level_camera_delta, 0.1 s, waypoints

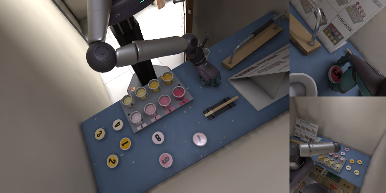R 155 680 376, 0 100 1, 73 0 -68, 53, tips 15 11 124, 24 79 125, 6 80 125, -10 40 66, -21 39 59. Base. Camera 697, -23 88 41, 97 25 0

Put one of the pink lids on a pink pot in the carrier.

R500500500500499501483t501523496i499491498m500491497r500500498l501500498 B500500500
